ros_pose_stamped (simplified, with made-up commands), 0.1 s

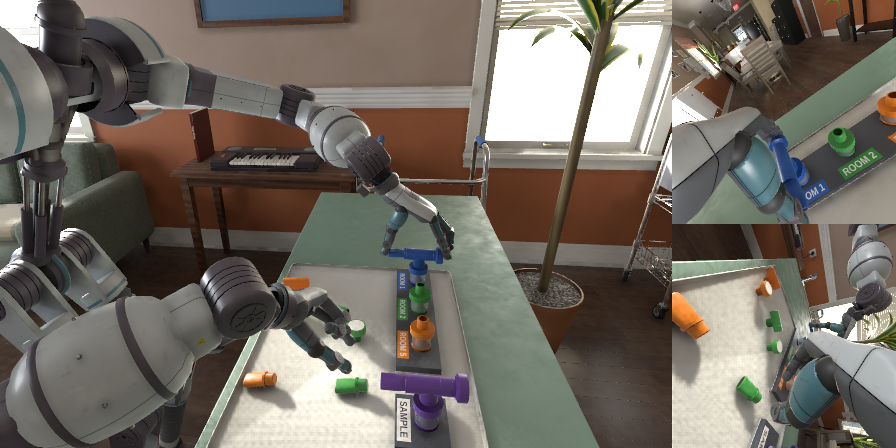R 631 -191 100, 64 -1 -77, 1 100 0, 25, tips 22 27 153, 22 89 155, 8 54 93. L 765 145 116, 3 0 -100, -100 5 -3, 119, tips 22 15 151, 30 -133 152, 6 -130 155. Base. Camera 702 -713 592, -14 89 -43, 99 14 -3
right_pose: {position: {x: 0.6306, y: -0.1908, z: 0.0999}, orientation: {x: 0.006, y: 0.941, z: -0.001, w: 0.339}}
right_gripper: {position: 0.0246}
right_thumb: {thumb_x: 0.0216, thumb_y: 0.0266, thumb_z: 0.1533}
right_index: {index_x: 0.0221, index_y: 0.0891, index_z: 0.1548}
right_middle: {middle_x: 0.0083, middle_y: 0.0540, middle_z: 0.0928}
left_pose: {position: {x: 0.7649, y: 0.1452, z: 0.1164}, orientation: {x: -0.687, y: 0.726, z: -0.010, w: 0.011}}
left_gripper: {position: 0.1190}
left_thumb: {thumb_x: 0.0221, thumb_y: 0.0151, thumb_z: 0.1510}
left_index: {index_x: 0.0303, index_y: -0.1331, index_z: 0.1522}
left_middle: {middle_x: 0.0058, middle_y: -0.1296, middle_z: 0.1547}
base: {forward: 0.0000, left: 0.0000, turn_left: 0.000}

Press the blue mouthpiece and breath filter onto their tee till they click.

right_pose: {position: {x: 0.6310, y: -0.1909, z: 0.0993}, orientation: {x: 0.006, y: 0.941, z: -0.001, w: 0.338}}
right_index: {index_x: 0.0218, index_y: 0.0891, index_z: 0.1548}
right_middle: {middle_x: 0.0083, middle_y: 0.0541, middle_z: 0.0930}
left_pose: {position: {x: 0.7661, y: 0.1453, z: 0.1153}, orientation: {x: -0.688, y: 0.726, z: -0.011, w: 0.013}}
left_gripper: {position: 0.1140}
left_thumb: {thumb_x: 0.0222, thumb_y: 0.0144, thumb_z: 0.1509}
left_index: {index_x: 0.0303, index_y: -0.1323, index_z: 0.1522}
left_middle: {middle_x: 0.0058, middle_y: -0.1306, middle_z: 0.1547}
base: {forward: 0.0000, left: -0.0001, turn_left: 0.000}
